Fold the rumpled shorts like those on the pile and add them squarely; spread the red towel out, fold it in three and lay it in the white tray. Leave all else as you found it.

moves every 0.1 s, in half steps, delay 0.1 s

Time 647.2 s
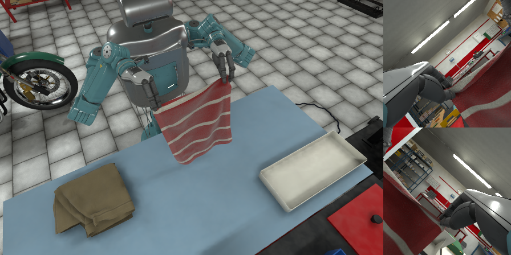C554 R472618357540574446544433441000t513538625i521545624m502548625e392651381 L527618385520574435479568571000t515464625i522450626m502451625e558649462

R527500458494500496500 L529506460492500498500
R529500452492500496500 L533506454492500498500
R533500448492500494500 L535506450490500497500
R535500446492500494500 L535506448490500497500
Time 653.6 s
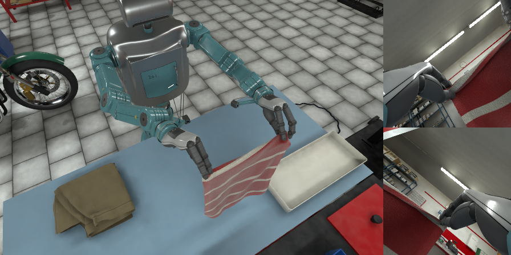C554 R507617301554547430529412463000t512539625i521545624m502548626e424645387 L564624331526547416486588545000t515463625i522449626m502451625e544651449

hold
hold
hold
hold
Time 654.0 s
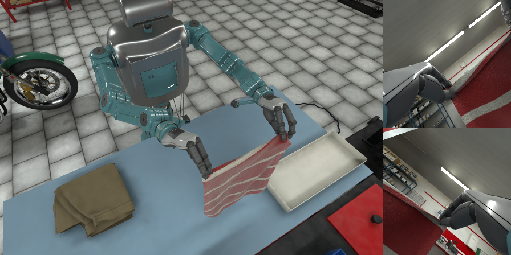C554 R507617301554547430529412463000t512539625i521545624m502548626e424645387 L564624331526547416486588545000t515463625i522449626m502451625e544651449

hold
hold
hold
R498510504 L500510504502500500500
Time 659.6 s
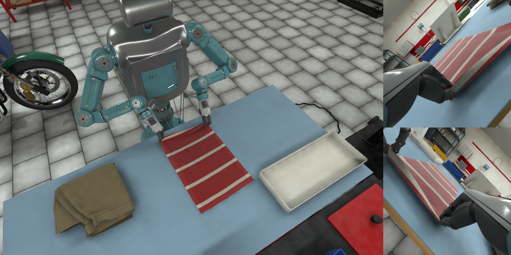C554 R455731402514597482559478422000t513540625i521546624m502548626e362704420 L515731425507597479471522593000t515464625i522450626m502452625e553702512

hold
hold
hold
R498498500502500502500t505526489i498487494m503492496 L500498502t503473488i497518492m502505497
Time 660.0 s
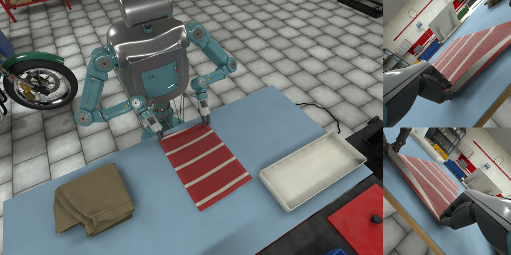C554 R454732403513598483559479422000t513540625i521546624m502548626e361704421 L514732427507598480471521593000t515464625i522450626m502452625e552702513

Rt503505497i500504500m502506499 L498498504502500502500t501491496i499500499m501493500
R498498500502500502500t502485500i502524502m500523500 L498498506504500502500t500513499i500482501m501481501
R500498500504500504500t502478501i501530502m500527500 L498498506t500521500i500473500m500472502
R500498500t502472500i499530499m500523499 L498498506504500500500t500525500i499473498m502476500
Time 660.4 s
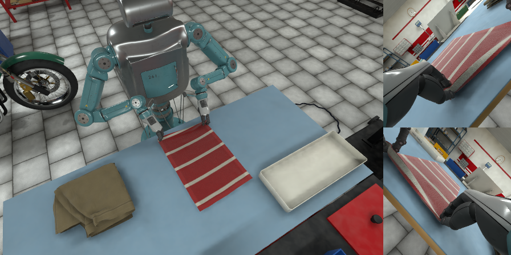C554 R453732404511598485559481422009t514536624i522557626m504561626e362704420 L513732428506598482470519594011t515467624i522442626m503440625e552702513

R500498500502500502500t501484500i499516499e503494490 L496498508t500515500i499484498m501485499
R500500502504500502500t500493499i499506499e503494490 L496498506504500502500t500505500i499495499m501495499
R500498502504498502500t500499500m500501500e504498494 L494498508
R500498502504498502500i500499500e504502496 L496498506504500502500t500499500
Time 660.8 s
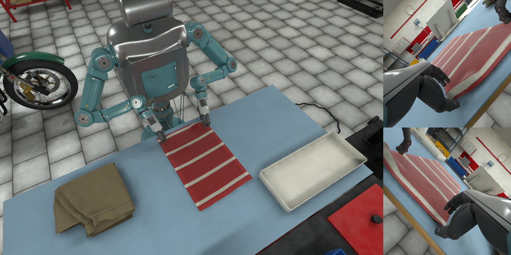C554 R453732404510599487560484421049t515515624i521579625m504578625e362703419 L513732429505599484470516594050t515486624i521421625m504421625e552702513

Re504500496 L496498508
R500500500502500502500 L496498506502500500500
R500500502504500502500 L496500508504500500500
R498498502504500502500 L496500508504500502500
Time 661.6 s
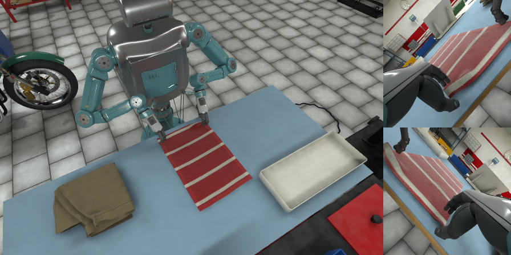C554 R453732405507599491561489421049t515515624i521578625m504578625e364704417 L511732433503599489470511595048t515485624i521421625m504421625e552703513

hold
hold
R502498500502504502500 L502492498504496502500
R504496498506506504500 L502484496510492505500
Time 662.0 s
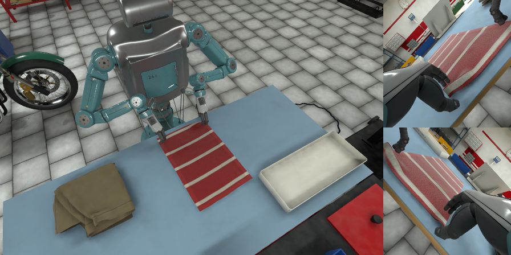C554 R453731405506600492561490421049t515515624i521578625m504578625e365704417 L510731433503600491470510595048t515485624i521421625m504421625e552703512

R506496498508506506500 L500478496514490505500
R506496498506506506500 L500480496514492505500
R504496498504504504500 L500488498
R502498500
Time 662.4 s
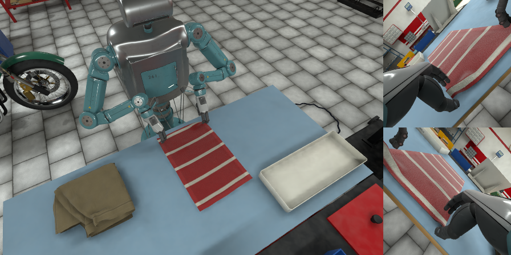C554 R454731405502600496557496418049t515515624i521578625m504578625e369705416 L510728433500600499464501593048t515485624i521421625m504421625e550704506

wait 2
L500500500
Rt500503500i500498500m500498500 Lt500497500i500502500m500503500
R500502500500502500500t500505500i500495500m500495500 L500500502500498500500t500492500i500508500m500508500
R502502498t500505500 Lt500488500i500512500m500512500
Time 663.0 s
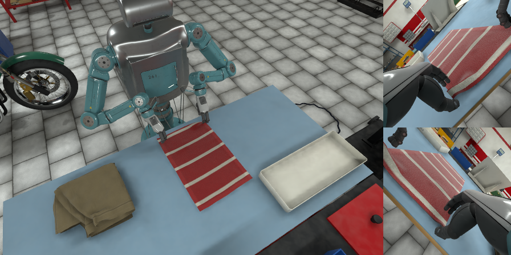C554 R454731405501600497557497418047t515516624i521578625m504577625e370705416 L511727433500600500464500593046t515484624i521422625m504423625e550704505

R502502498502502500500t500505500i500496500m500495500 L498502504t500497500i500501500m500501500
R502502498504502500500t500504500i500496500m500496500 L498502504500498500500t501489498i500506499m500503499
R502502500502504502500t500504500i500496500m500496500 L498502504t500499500i500503500m500503500
R502502500502504502500t500506499m500499500 L498502502t500497500i500504500
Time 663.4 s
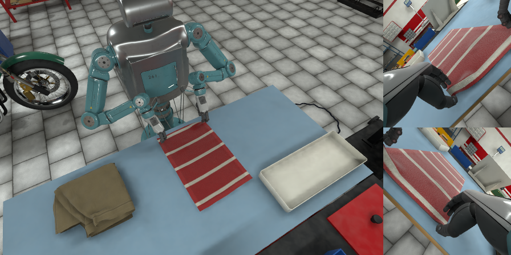C554 R454731405501600499555498417035t515521624i521572625m504572625e370706416 L510727433500600499462500593029t516474624i521430625m504429625e550704506

R502502498t500501500i500499500m500499500 L498502504502498500500t499503501i500500501m500501501
R502502498502502500500t500504499i500498500m500499500 Lt500491498i500505499m500502499
Rt500509498i500494499m500496499 Lt500499500i500501500m500501500
Rt500501500i500499500m501500500 Lt500495499i500503499m500503499
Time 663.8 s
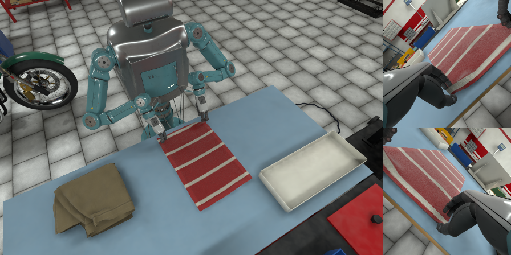C554 R455731405500600500554500416029t516525624i521569625m504570625e372706416 L510728434500600500461499592022t515471624i521434625m504433625e549705505

Rt500497501i500502501m500501501 Lt501492498i500506499m500505499
Rm500502501 Lt500503501i500499501m500500501
Lm500499501
R500502500 L500506500
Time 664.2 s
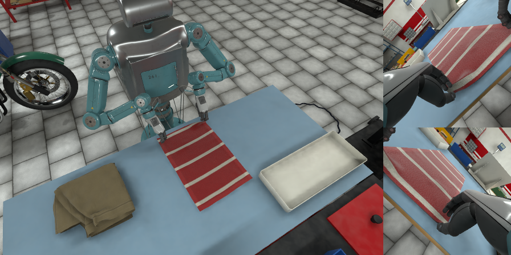C554 R455731405500600500554500416030t515525624i521570626m504570626e372707416 L510728434500600500461500592019t516470624i521435625m504435625e549705505

R500504500 L500512502m500499500
R500504500 L498514502498498500500
R500504500 L498512502
R500506500 L498512502
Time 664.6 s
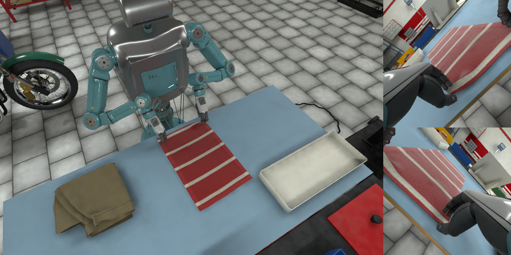C554 R455732405500600500554500416031t515524624i521570626m504570626e372707417 L510730434500600500461500592024t515473624i521434626m504434625e549705507

R500506500 L500512502
R500506500 L500512502500498498500e502496502
L500510502e502498500
R500504500 L498510504
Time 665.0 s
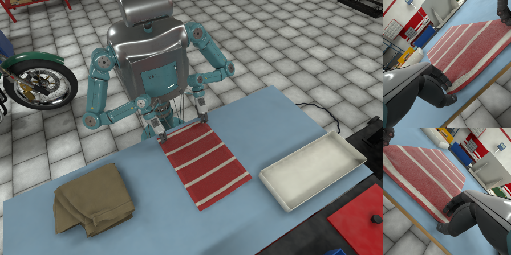C554 R455733405500600500554500416031t515524624i521570626m504570626e371707417 L509732435501600499460501592024t515473624i521434626m504434625e549705508

R500506500 L498510506
R500506500 L498510508
R500506502 L496510508
L496508506
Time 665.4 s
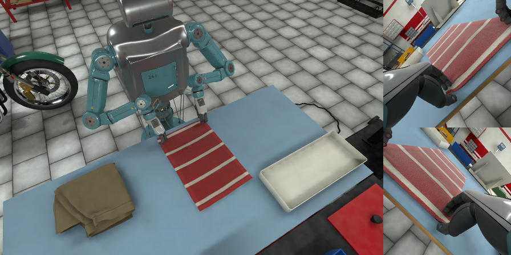C554 R455734405500600500554500416031t515524624i521570626m504570625e371707417 L509734436501600499460501591024t515473624i521433626m504434625e549705509

Ri500500499 L498506504
Li501501499
hold
Rt500504500i500498500m500497500 Lt500496500i500504500m500503500
R500504500t500506500i500497501m500495500 L500506500t500494500m500505500
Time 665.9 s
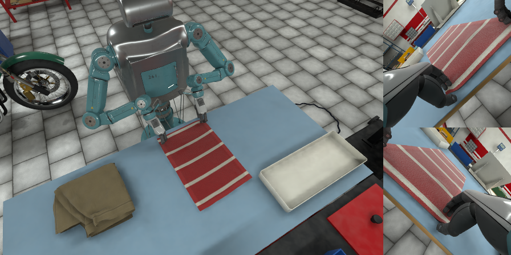C554 R455734405500600499554499416030t515525625i521570625m504569625e371707418 L508734436501600499460502591023t515472624i521434625m504434625e548706510

R502504498 Li500504500
R502504496t500505500i500496500m500495500 L502506498t500495500i500506500m500505500
R502504496t500504500i500494500m500495500 L502508498t500495500i500506500m500505500
Rt500504500i500494500 L502508498i500505500
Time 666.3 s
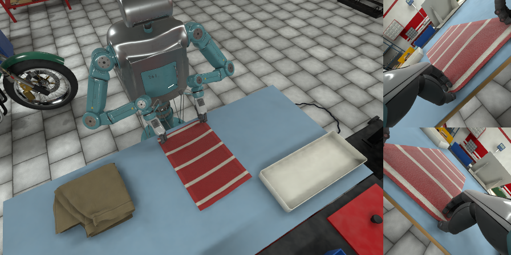C554 R455734404501600499554499416018t516531625i521565625m504563625e372707417 L509734435501600498460502592011t515466625i521439626m504440625e548706509

R500506498t500505500i500495500m500496500 L502508498t500495500i500506500m500504501
R502506496t499505500i500494500m500496500 Lt500495500i500506500m500504501
Rt499505500i500494500m500496501 L502510498t500495500i500506500m500504500
R502506498t500505500i500494500m500496501 Lt500495500i500507499m500505500
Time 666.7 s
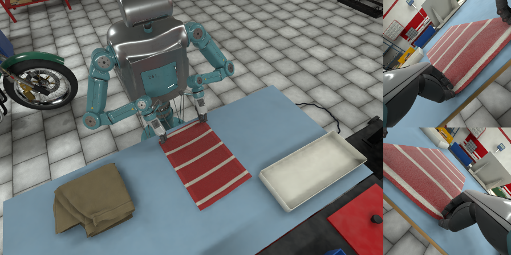C554 R456734403501600499554499416009t515535625i521560626m504559625e372707417 L509734435501600498460502591002t515461625i521444626m504444626e548706509

R500506498500498500500t500506499i500494499m500495500 L502510500t500494500i500507499m500505500
R500508496t500507500i500493500m500495500 L502512500t500494499i500507498m500504500
R502508496t500507500i500494500m500495500 L500512500t500494499m500505500
Rt500504499i500493499m500495500 L500512500t500493498m500501500
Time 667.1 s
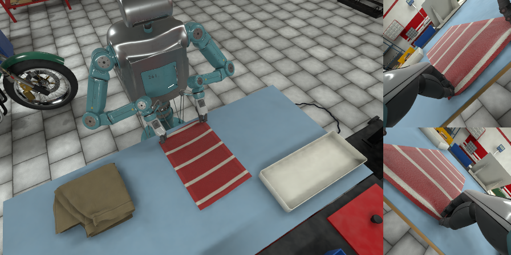C554 R456734402501600499554498416002t515537626i521553626m504554626e372707417 L509734434501600498460502591000t515458625i522450625m504450625e548705509

R500510496t500503498i500496499m500494500 L502512498t502483494i498510496m500503498
R500510496m500496499 L502512498502502500500t503473488i497517493m500506496
Rt501518495i499491497m500497498 Lt504470485i497519491m500507496
Rt503529489i498485493m501495496 L502510500502500500500
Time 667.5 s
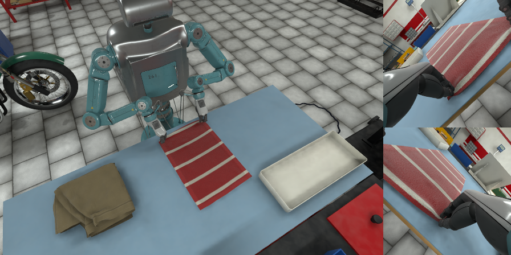C554 R457734402501600499554498416001t515534626i521551626m504550626e372706416 L509734434500600498460502592000t513456625i522452625m504452624e549705508

Rt504537484i497480490m501492495 Lt505471486i497518491m501507496
hold
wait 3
L504506500t505477489i498514493m501505497
L504502502500500500500t504495497i500499499m500493501
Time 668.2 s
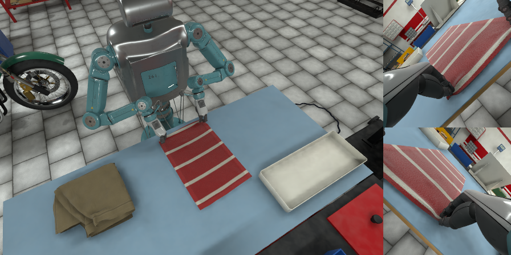C554 R456734402501600499554499416000t515537626i522551626m505551625e372706417 L509734433500600499460501592000t513454624i521452625m504452624e549705508

L504500502t503514500i500482501m500484501
R500508500 L502498502498500498500t503520501i501480501m500480502
L502496500t502525501i500480500m500481501
L500496500i499482498m501482500
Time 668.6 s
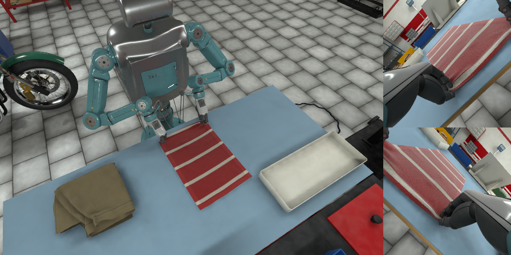C554 R457734402501600499554499416000t515537626i522551626m505551625e372707417 L510734434501600498460503592016t516467624i522436626m504436625e549705509

L500496500498500500500t499509500i498487498m501487499
L500496500t499503500m500495500
L500498500498500498500i500501501m500502501
L500498500i501505501m499505501
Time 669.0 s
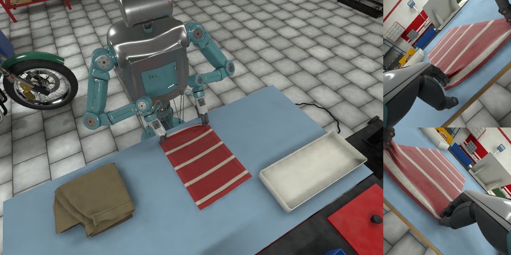C554 R457734402501600499554499416000t515537626i522551626m505551625e372707417 L510733434501600497460504592043t515480624i520421624m504423625e549705509

L500500500498500500500i501506501
L500500500498500500500m500502500
hold
L498500500498500500500
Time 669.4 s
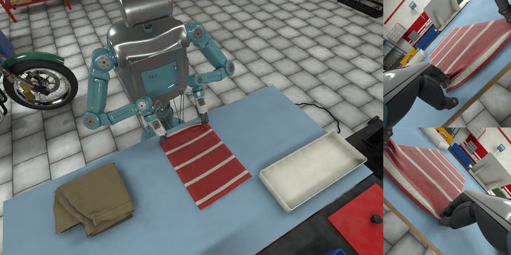C554 R457734402501600499554499416000t515537626i522551626m505551625e372707417 L510733434502600495460505592037t515480624i521427625m504427625e549705510

hold
hold
L502502500
hold
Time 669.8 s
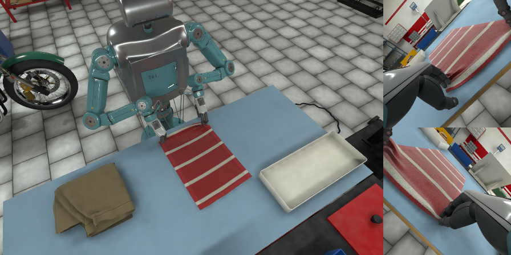C554 R457734402501600499554499416000t515537626i522551626m505551625e372707417 L510733434502600494460506592037t515480624i521427625m504427625e549705510

hold
L500502498
L500506498
L500508500498498498500
L500508500
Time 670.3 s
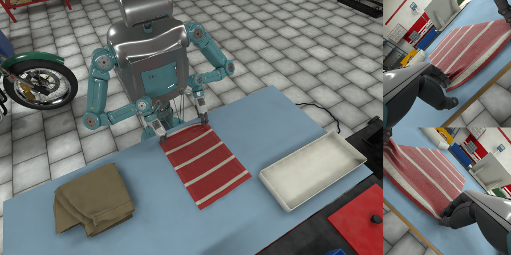C554 R457734402501600499554499416000t515537626i522551626m505551625e372707417 L510733434503600494460506592037t515480624i521427625m504427625e549706511

L498508500
L498508500
hold
L500506500
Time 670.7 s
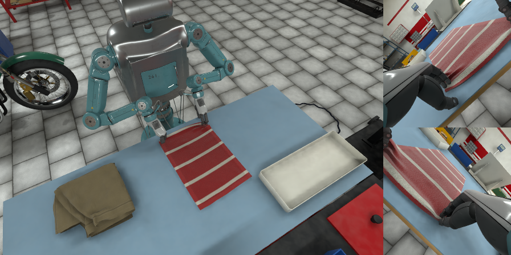C554 R457734402501600499554499416000t515537626i522551626m505551625e372707417 L510734434503600493460508591037t515479624i521427625m504427625e548706511

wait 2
L498506502t500495500i500504500m500505500
L498506504502500502500
L496506506504502502500i500504500
L498506506i500502500m500501500
L496504506504500500500t501492498i500505499m500503499
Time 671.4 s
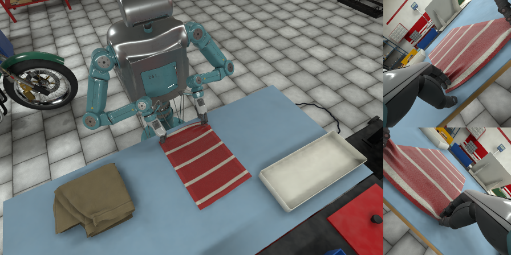C554 R457734402501600499554499416000t515537626i522551626m505551625e372707417 L509734435502600494460506591030t515476624i521430625m504432625e548706511

L496504508504500502500t501488497i499509498m500505499
L496506508t500501500i500501500m499500500
L498504506504500502500t500505501i500499501m500498501
L500504504i500496502
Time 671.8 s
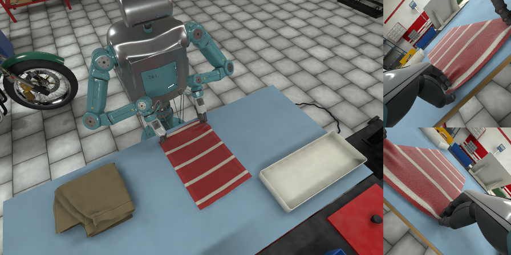C554 R457734402501600499554499416000t515537626i522551626m505551625e372707417 L508734436502600495460505591020t515469623i521434624m504434625e548706512

Lt500503501m500497501
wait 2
Li501497500
L500504500
L502498500504500500500
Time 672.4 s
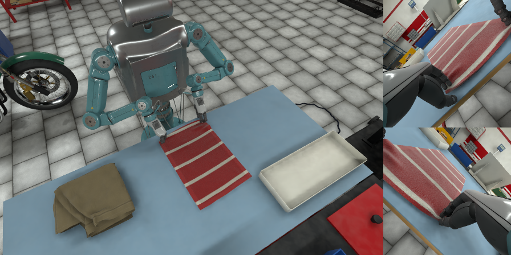C554 R457734402501600499554499416000t515537626i522551626m505551625e372707417 L508734437501600496460504591027t515474624i521432625m504432625e548706512

L502490498
L502486496504502500500
L502484496504502500500
L502490496i499501500m500501500
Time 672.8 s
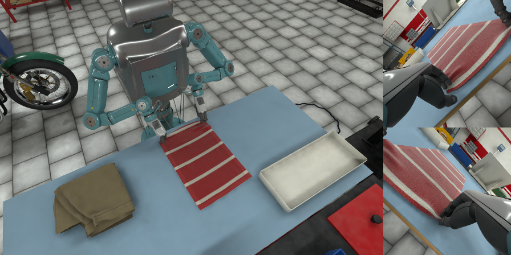C554 R457734402501600499554499416000t515537626i522551626m505551625e372707417 L508732437501600499461502592028t515474624i522430626m504431626e548706510

L502496498i499502500
hold
Li500501500
hold
hold
L500502498
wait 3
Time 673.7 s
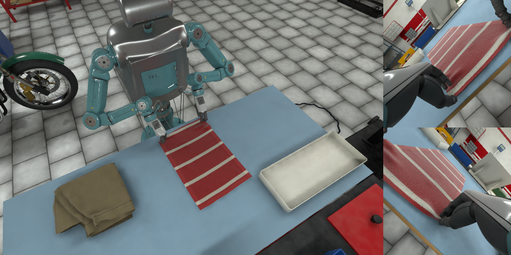C554 R457734402501600499554499416000t515537626i522550626m505551625e372707417 L509731436501600499461501592027t515474624i521432626m504432626e548706509

L502500496500498500500t500505500i500495500m500495500
L502500494498498500500t500509500i500491500m500491500
L502498492
L502498494498500500500e506494496
L502498494498500500500
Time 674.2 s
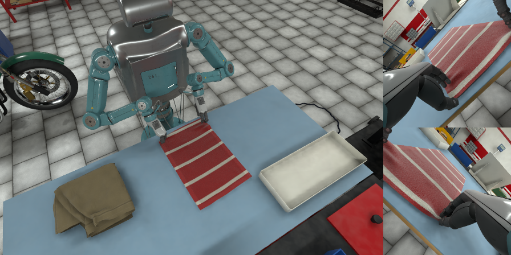C554 R457734402501600499554499416000t515537626i522550626m505551625e372707417 L509731435501600498460502592043t515482625i521424626m504424626e548706508

L502500494496500500500
L502500492
L502500492498500498500
L502498494
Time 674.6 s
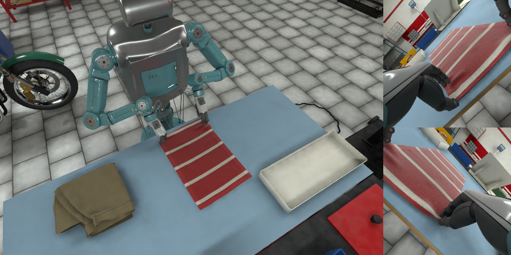C554 R457734402501600499554499416000t515537626i522550626m505551625e372706417 L510731434501600496460504591045t515483624i521423626m504423626e549705508

hold
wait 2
L500506500
L500512500
L500516500
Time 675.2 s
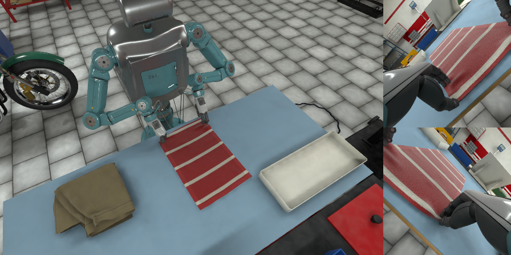C554 R457734402501600499554499416000t515537626i522550626m505551625e372706417 L510731433502600496460505592045t515483624i521423626m504423626e549705508

L502516500
L502516500498500502500
L500514500
L500508500
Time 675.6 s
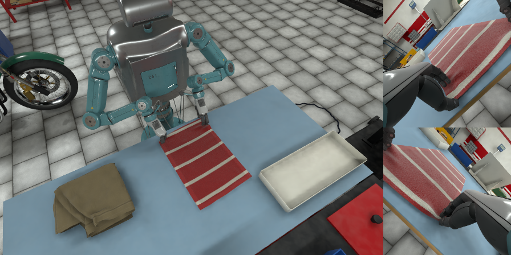C554 R457734402501600499554499416000t515537626i522550626m505551625e372706417 L510734433502600495460505591045t515483624i521423626m504423626e549705510

hold
hold
Lt500494500i500505500m500505500
L500504498
Li500505500m500505500
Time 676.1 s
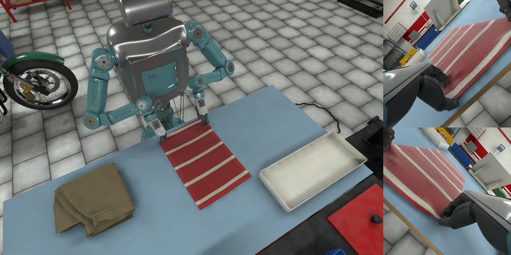C554 R457734402501600499554499416000t515537626i522550626m505551625e372706417 L510734433501600495460506591039t515480625i521426626m504426625e549705510

L502506496t500495500i500506500m500505500
Lt500495500i500506500m500505500
L502506496502500498500i500506500m500505500
Lt500495500i500506500m500505500
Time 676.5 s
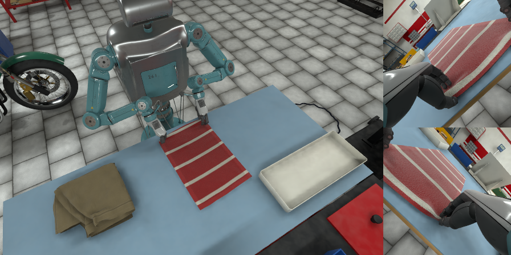C554 R457734402501600499554499416000t515537626i522550626m505551625e372706417 L510734433502600495460506591029t515476625i521433626m504432625e549705510

Lt500495500i500506500m500505500
Lt500494500i500506500m500505500
L502506498t500494499i500507499m500505500
Lt500494499i500507499m500505500
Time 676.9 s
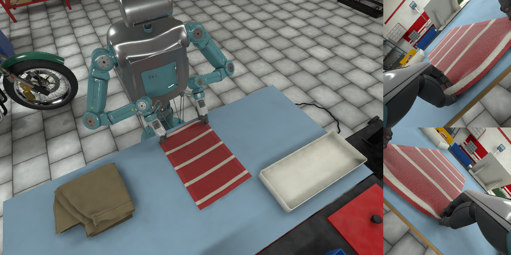C554 R457734402501600499554499416000t515537626i522550626m505551625e372706417 L510734432502600495460506591018t515471625i521439626m504438625e549705509

L502506498t500495500i500507500
Li500505500m500504500
L500506500t500497501i500505500m500504501
L500508500t500495500i500507500m500504501
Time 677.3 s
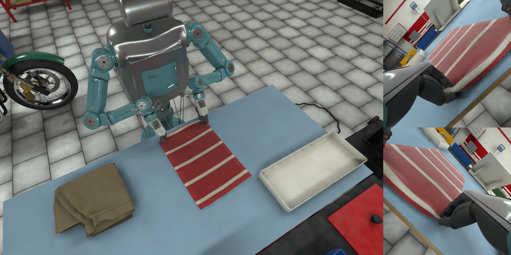C554 R457734402501600499554499416000t515537626i522550626m505551625e372706417 L510734432502600494460506591009t515467625i521444626m504443625e549705509

Lt500494499i500507499m500504500
L500508500t500492499i500505499m500505500
Lt500495499i500502499m500505500
Lt500497499m500505500
